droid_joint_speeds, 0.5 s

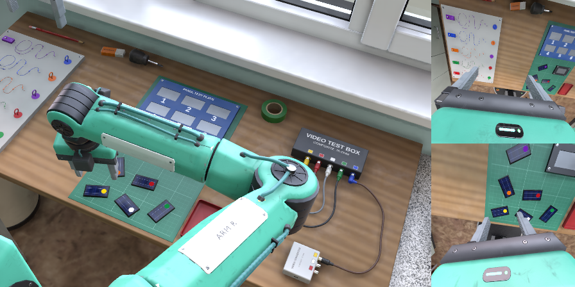R joints 73 19 -86 114 70 -93 74, 455 18 73, 8 3 -100, 33 -95 0, 62. L joints 78 37 -57 88 79 -116 46, 647 250 257, 0 0 -100, 0 -100 0, 110. Torso joints 609. Camera 24 -417 912, 57 23 -79, 41 -91 3

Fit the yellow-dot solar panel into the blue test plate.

[-0.06, -0.04, -0.07, -0.03, -0.10, 0.05, -0.03, 0.44, 0.00, 0.00, 0.00, 0.00, 0.00, 0.00, 0.00, 0.00, 0.000]
